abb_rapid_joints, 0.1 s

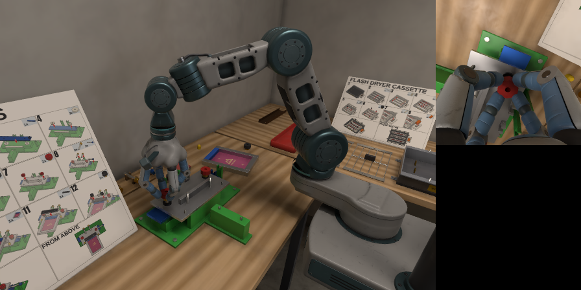R joints 5 -48 22 95 0 63 67, 518 260 114, -1 0 -100, 92 -40 -1, 25, tips 0 -23 157, 22 0 157, 0 20 157, -22 0 157. Torso joints 585. Base. Camera 78 683 551, 50 -75 -44, -82 -57 5
MoveAbsJ [5.2,-48.3,22.2,95.2,-0.3,63.0,66.7], vmax, fine, tool0;
g_MoveTo 24.6;
Set_thumb [0.0,-23.2,156.7];
Set_index [21.9,0.0,156.7];
Set_middle [0.0,20.4,157.5];
Set_ring [-21.7,0.0,157.3];
Set_torso [585.1];
Set_base [0.0,0.0,0.0];

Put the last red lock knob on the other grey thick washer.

MoveAbsJ [5.3,-48.4,22.6,95.5,-0.3,62.3,66.7], vmax, fine, tool0;
g_MoveTo 9.4;
Set_thumb [0.0,-15.8,154.4];
Set_index [10.9,-1.0,151.7];
Set_middle [-1.0,7.3,151.4];
Set_ring [-8.8,-1.0,151.4];
